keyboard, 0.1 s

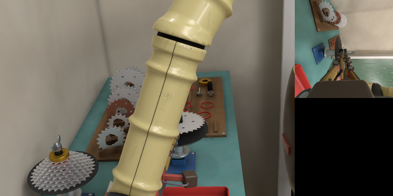R -8 456 756, 27 10 96, 3 -99 10, 1. Base. Camera 577, -5 43 90, 99 12 0

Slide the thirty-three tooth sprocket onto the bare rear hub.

> f2 x1
